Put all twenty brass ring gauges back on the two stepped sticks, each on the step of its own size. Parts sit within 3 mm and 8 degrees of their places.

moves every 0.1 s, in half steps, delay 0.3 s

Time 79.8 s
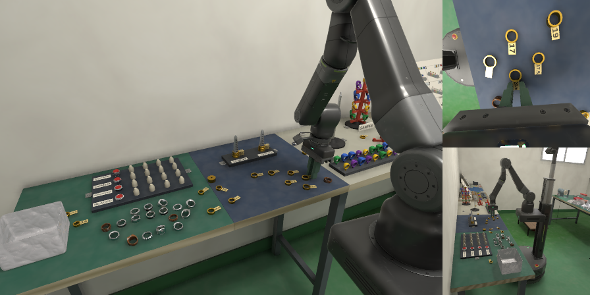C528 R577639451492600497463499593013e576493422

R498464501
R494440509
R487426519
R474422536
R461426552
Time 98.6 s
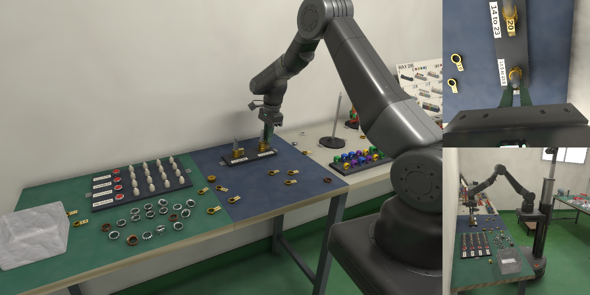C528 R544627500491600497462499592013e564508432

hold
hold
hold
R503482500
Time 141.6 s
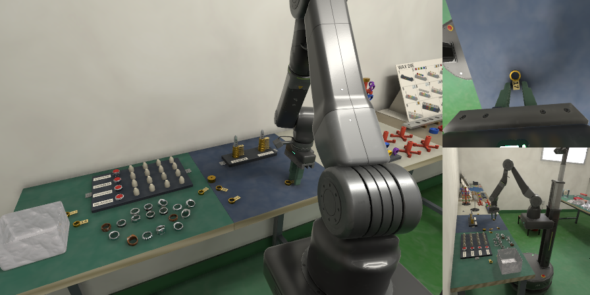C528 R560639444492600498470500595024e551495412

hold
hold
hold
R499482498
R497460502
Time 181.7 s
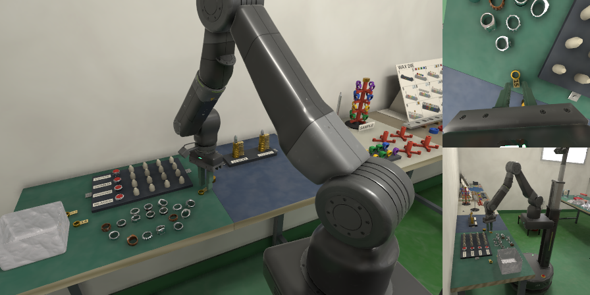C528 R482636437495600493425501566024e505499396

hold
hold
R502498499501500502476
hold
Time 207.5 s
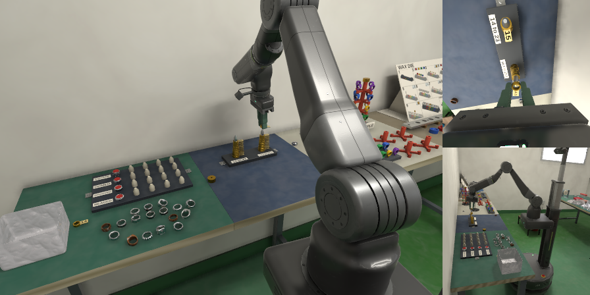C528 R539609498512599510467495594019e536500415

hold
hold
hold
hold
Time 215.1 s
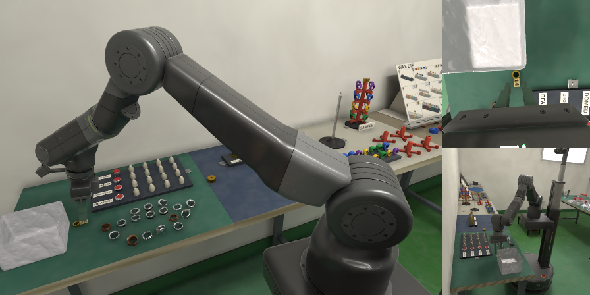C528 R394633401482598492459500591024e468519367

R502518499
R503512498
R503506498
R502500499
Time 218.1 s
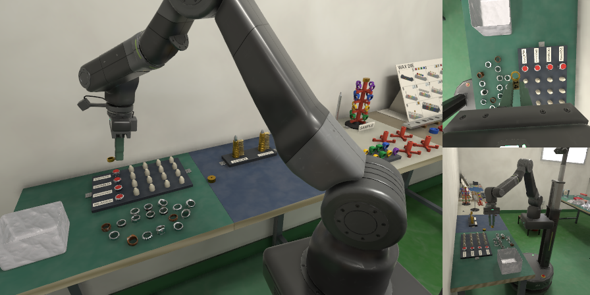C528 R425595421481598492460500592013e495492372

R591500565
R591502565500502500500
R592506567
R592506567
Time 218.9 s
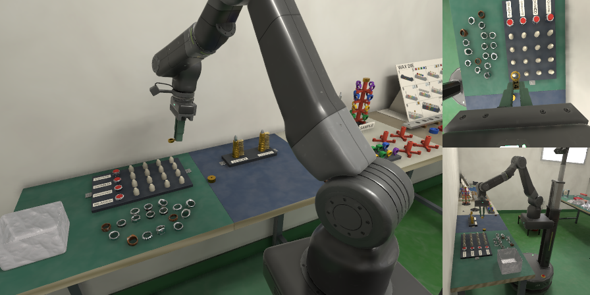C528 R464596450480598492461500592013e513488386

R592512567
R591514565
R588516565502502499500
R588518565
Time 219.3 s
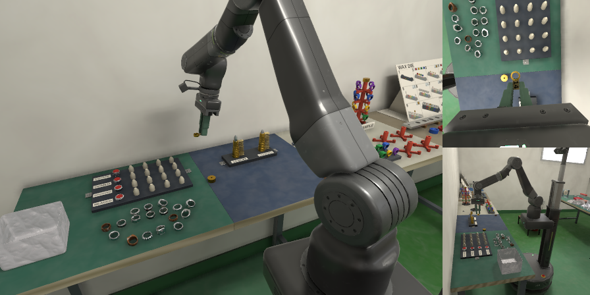C528 R483599464480598492461500592013e520490395

R587520563
R582520559500500500500
R565522547
R546520533
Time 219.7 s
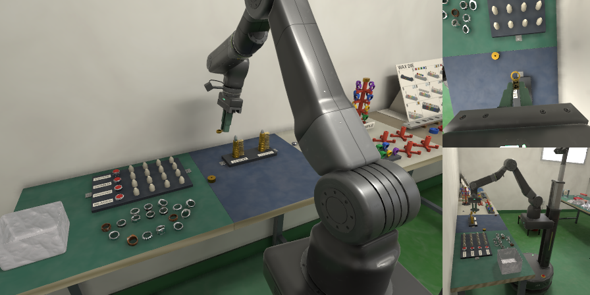C528 R502603479481598492462500593013e528494405

R526516519
R513512508
hold
hold
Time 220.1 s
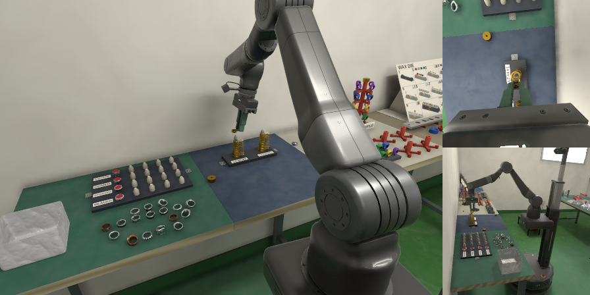C528 R515608488480598492462500593013e534500414

hold
hold
hold
R498500497
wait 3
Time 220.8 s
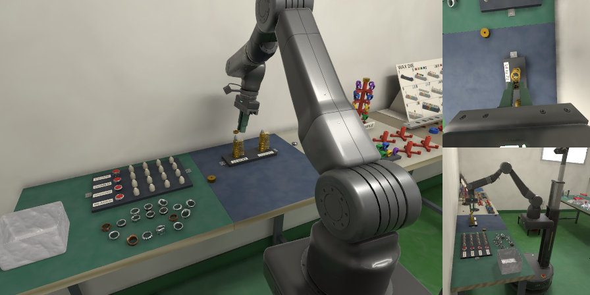C528 R516609489481598492462500593013e534501415

R502512499
R500526500
R500532500
R500526497502500499500
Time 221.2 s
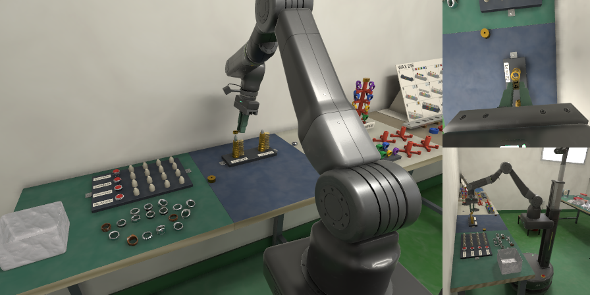C528 R516609489481598492462500593013e534501415

R500518497
R499512498
R499506498
R499502498500500500511
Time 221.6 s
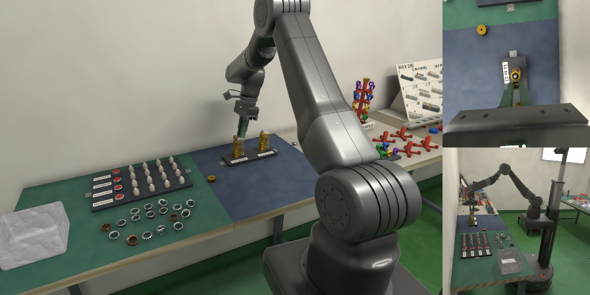C528 R516614489481598492462500593013e533504417

R500500497
hold
hold
hold
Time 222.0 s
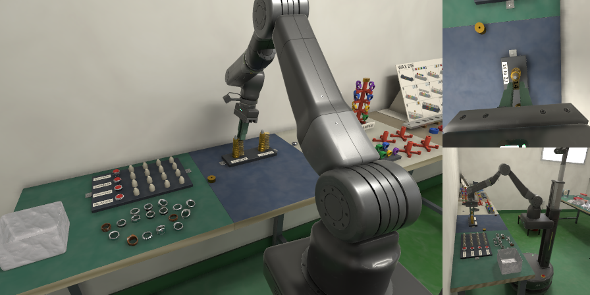C528 R516617489481598492462500593013e533505418

hold
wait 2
R504480499
R509456499
R522430489
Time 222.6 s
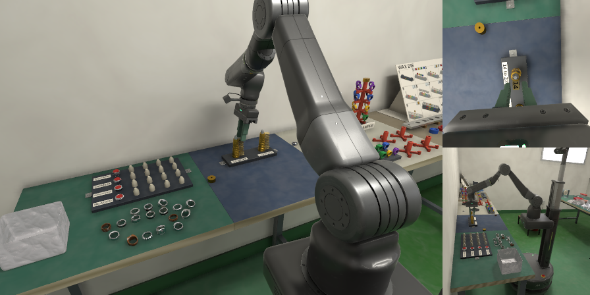C528 R516617489481598492462500593024e533505418

R535414477
R546406467
R549412462
R542432465
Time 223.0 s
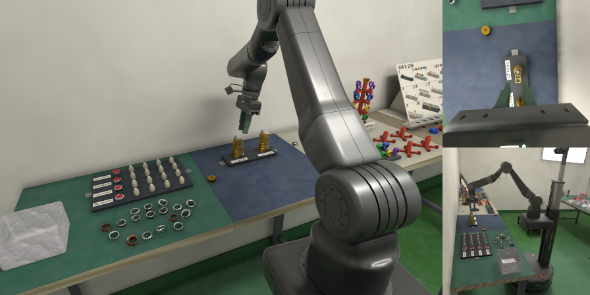C528 R518609488481598493462500593024e535500414

R530452473
R517472483
R510484490
R505494494
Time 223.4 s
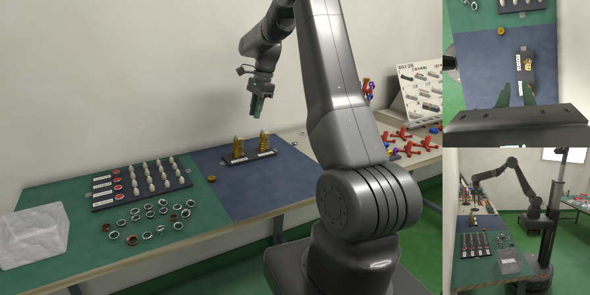C528 R528590480481598493462500593024e541489403

hold
hold
hold
hold
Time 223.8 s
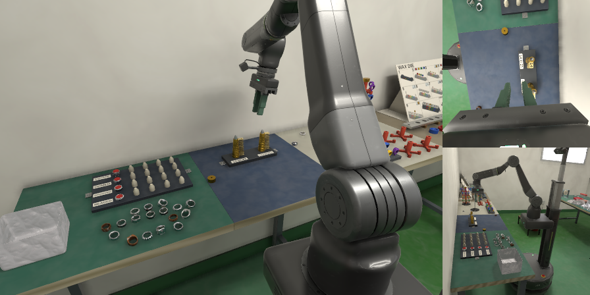C528 R530587479481598492462500593024e543487400

hold
hold
hold
hold
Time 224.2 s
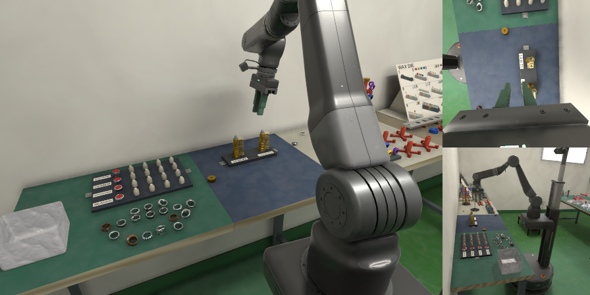C528 R530587479481598492462500593024e543486400

hold
hold
hold
hold
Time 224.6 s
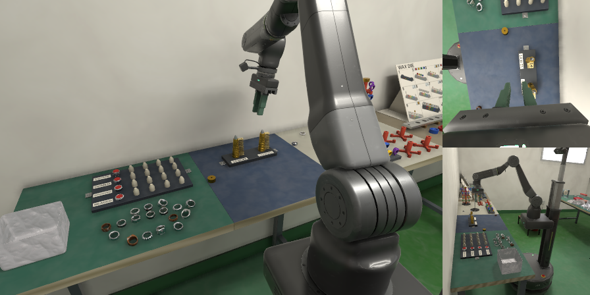C528 R530587479481598492462500593024e543486400

done
